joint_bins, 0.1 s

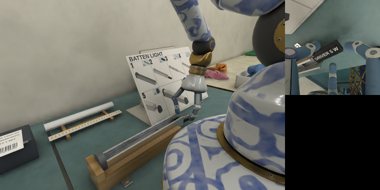R joints 39 49 -49 127 65 53 59, 159 -298 57, 17 21 -96, -95 28 -10, 57, tips 0 -37 147, 31 19 146, -31 19 146. Torso joints 583. Base. Camera 218 228 351, 19 -90 -38, -98 -19 -5

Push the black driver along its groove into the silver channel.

133 129 130 124 124 136 124 103 128 128 128 128 128 128 128 128 128 128 128 128 128
